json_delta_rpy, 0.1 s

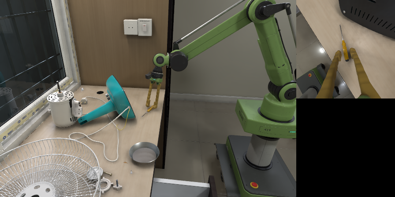R 223 -764 26, 32 -13 -94, -38 -93 0, 30. Camera 1252 -644 606, -88 -12 -46, -13 99 0

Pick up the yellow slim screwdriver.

{"arm": {"position": {"x": 0.0, "y": -0.2, "z": -1.0}}}
